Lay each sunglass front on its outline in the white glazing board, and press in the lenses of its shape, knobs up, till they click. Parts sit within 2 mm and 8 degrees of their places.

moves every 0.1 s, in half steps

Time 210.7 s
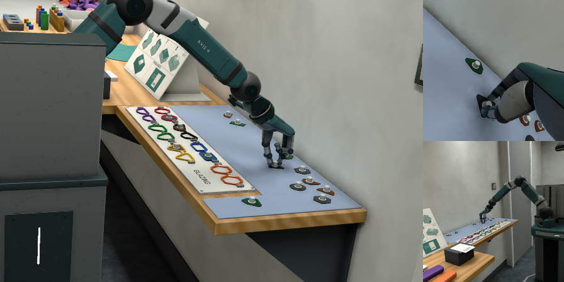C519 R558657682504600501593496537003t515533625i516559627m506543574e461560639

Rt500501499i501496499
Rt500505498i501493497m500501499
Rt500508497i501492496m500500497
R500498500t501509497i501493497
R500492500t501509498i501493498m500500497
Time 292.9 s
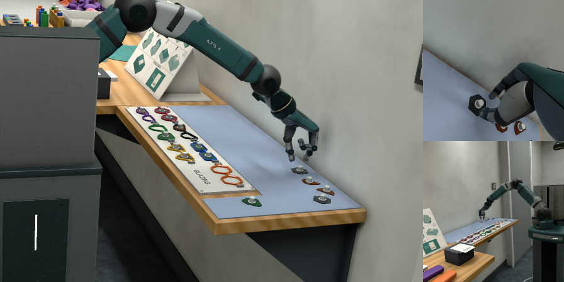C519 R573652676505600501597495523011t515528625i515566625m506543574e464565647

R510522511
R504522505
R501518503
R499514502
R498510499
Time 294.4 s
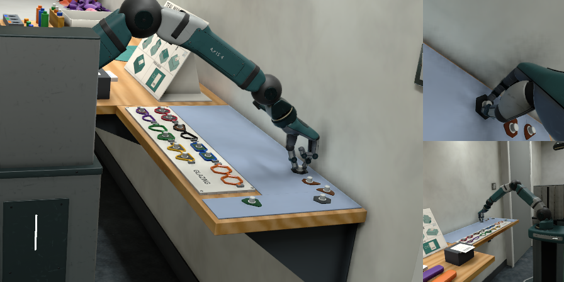C519 R574657678506600502597494523002t515535625i516560625m506544574e467568648

R500498500
R500492500t501508498i501493498m500500497
R500482500m500500497
R495470501m500500497
R487462502
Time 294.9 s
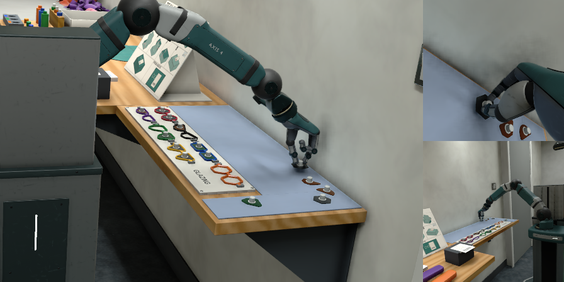C519 R573653678506600502597494523001t515536624i516559625m506544569e465566648

R467468504500498500500m500500497
R445482509500496500500
R422492514500494500500
R406498516500492500500m500500497
R396500517500490500500
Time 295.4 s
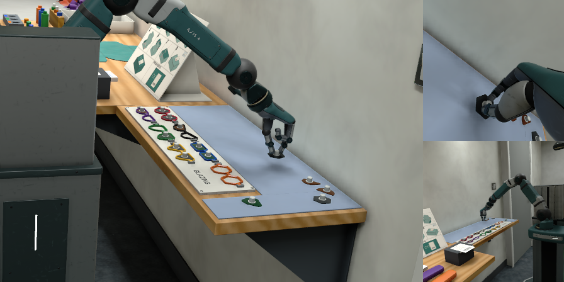C519 R558649680506600502596493527001t515536624i516559625m506544566e453556647

R393500520499490502500
R393498520499490502500
R394498521499490502500
R392500522502490501500
R393500523502488501500
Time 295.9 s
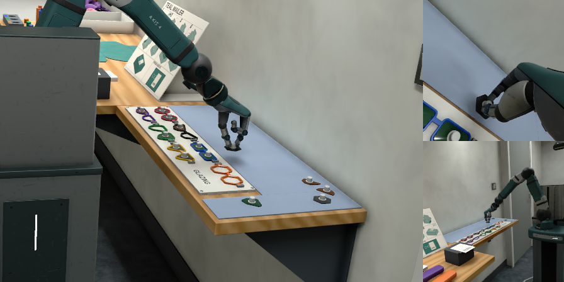C519 R526649685507600503593493537001t515536624i516559625m506544564e434546644

R404500520499488502500
R418498516499490502500
R441500514499492502500
R463500511
R484500507499498502500
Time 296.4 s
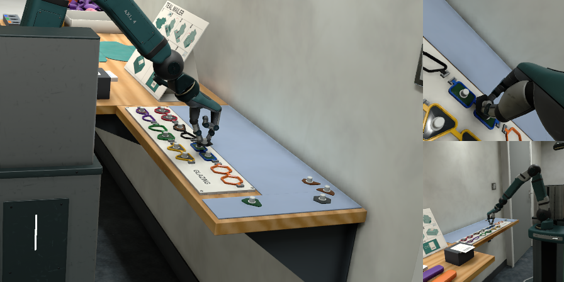C519 R510649688506600503590493544001t515536624i516559625m506544564e422543641

hold
hold
hold
R500500500500500500500 B499500500
R500500500 B492500500
B479500500
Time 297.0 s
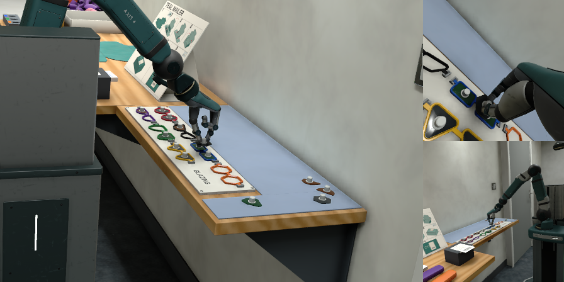C519 R510649688506600503590494544001t515536624i516559625m506544564e422543640

B463500500
B451500500
B444500500
B441500500
B443500501
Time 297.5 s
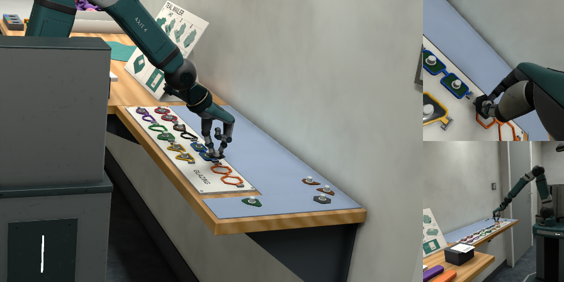C519 R520649664506600503590494544001t515536624i516559625m506544564e431543616

B449500501
B460500500
B474500500
B489500500
hold
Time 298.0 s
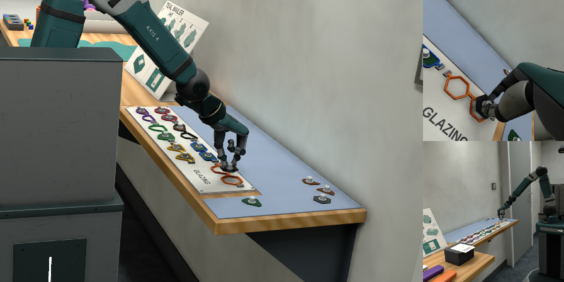C519 R526649647506600503590494544001t515536624i516559625m506544564e438543599

hold
hold
hold
hold
hold
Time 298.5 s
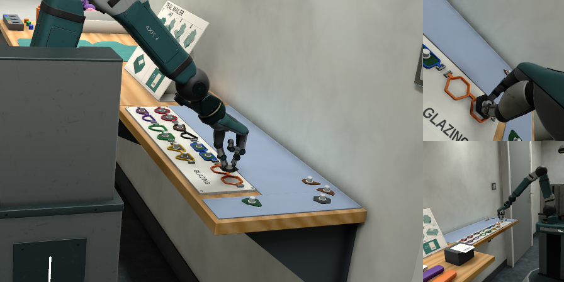C519 R526649647506600503590494544001t515536624i516559625m506544564e438543599

R507504500500502500500
R513512498
R513520498500504500500
R508526498
R505524499
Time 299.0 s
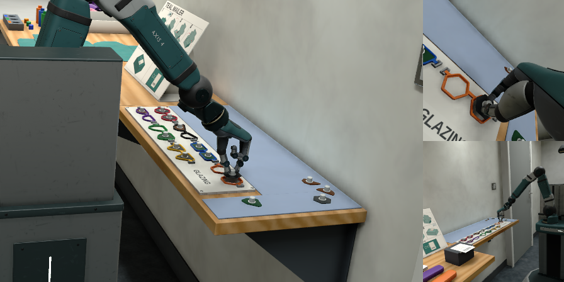C519 R528653647505600503590494542001t515536624i516559625m506544564e442544601

R503520499
R500510500
R500504500500500500500t500505498i501495498m500501499
R500502500t500502500i500498500m500500499
Rt500499500i500501500m500499500
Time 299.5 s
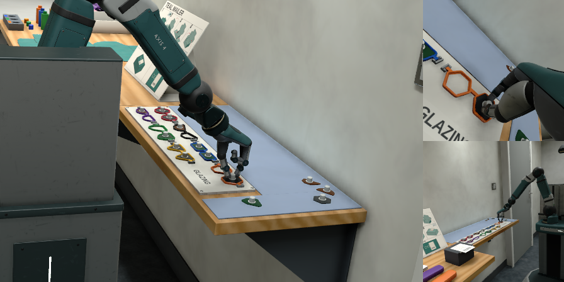C519 R529655647505600503590494542002t515535625i516560626m506544564e444544602

Rt500497500i499503500m500499501
Rt500495500i499505500
Rt500493500i500507500m500500504
Rt500495500i500504500
Ri500501500
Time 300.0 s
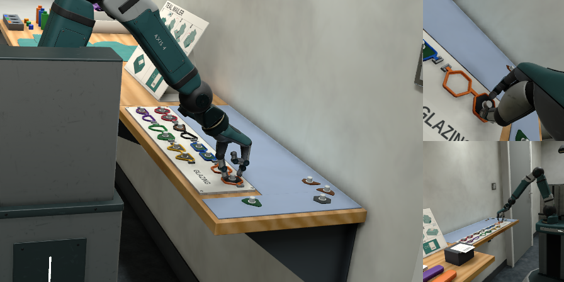C519 R529655647505600503590494542012t515528625i515567625m506543567e444544602

Rm500500506
R500494500
R500486500m500500505
R506480501
R511480504
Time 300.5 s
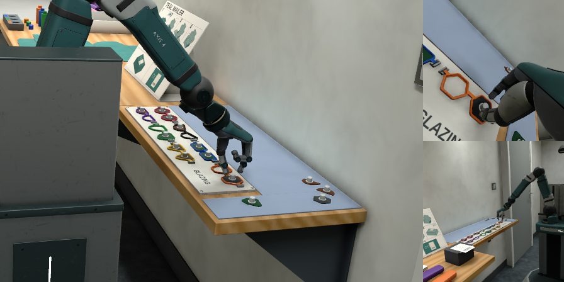C519 R529653647505600503590494542012t515528624i515566626m507543573e442544601

R521488508
R525496508
R519502507500502500500
R508504502
R502508501m500500501
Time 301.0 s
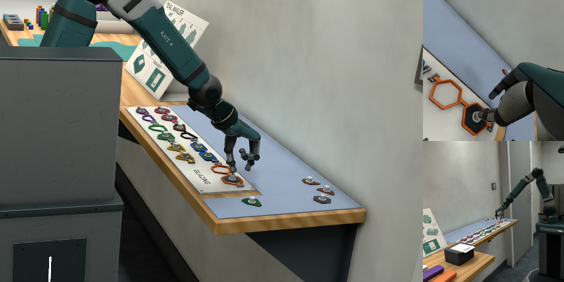C519 R534652648505600503591494542012t515528624i515566626m507543574e445545602

R500514500
R500518500
R500522500
R502526501500500500500
R502526501
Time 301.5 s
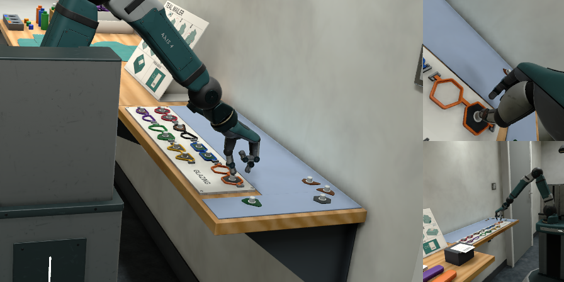C519 R534653649505600504591494542012t515528624i515566626m507543574e447545603

hold
R501526498
hold
Rt501500501
hold
R501520498
R501512498
R501502498t501499501
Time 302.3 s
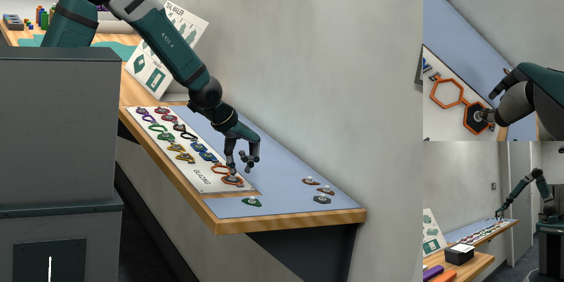C519 R534653649505600503591495542011t515528624i515566626m507543574e446545603

R501492498
R501484491501502498500
R502480478501504498500
R505488456500508500500
R506498436499514502500
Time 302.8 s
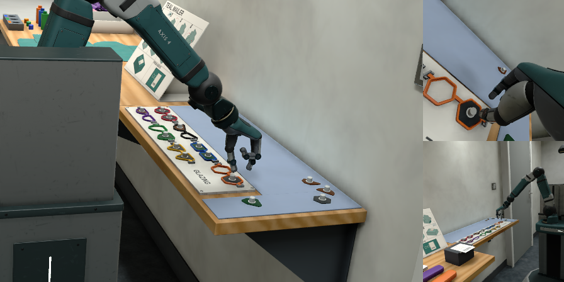C519 R534650644505600503592494539012t515527625i515566626m507543574e443544601

R508502412499518502500t500500499
R509500398497522501500
R510502401499522502500
R507502414499520502500
R506502436497514501500
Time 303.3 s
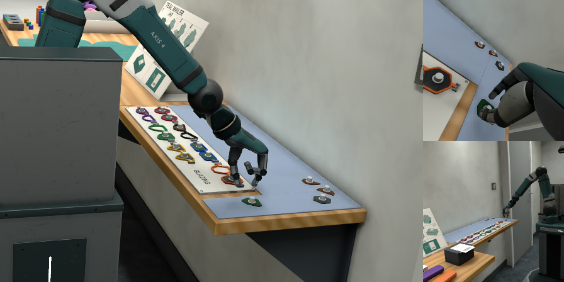C519 R536650621504600502598496521012t515527624i515566626m507543574e440543596

R505500456497508501500
R504500477
hold
hold
hold
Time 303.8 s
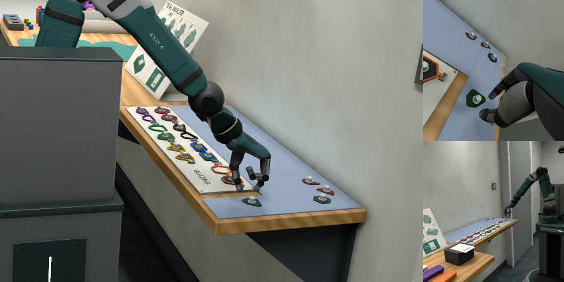C519 R537650615504600500598496518012t515527624i515566626m507543574e440543595

R502502504
R508502510
R514508515500498500500
R517514519500496500500
R513518517
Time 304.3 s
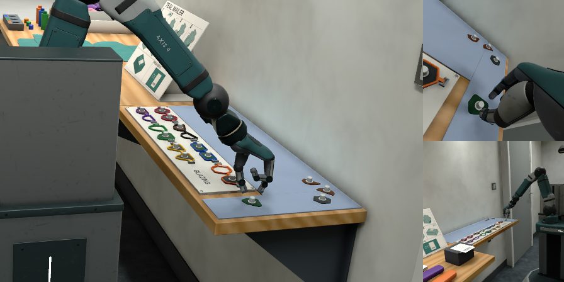C519 R540653619504600501598496520012t515527624i515566626m507543574e444544596

R507522511
R502520504
R502518501
R500514500
hold
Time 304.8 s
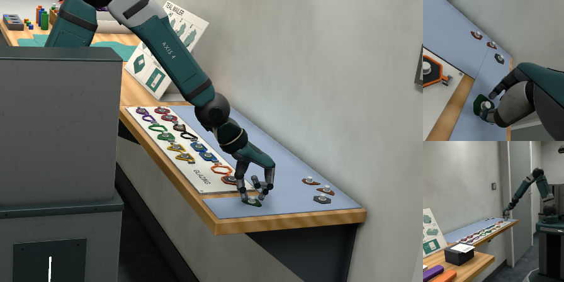C519 R540657620504600501598496520012t515527624i515566626m507543574e448545597

R500504500
hold
Rt499504500i500494500
hold
Rt500504500i501494500
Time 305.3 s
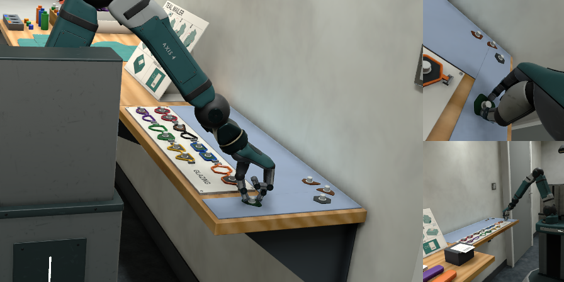C519 R540658620504600501598496520007t515530624i515561626m507543574e448545597

Rt500504500i501494500
Ri501494500
Rt500503500i500494500
Rt500502500i500496499
Rt501506498i501493497m500500497
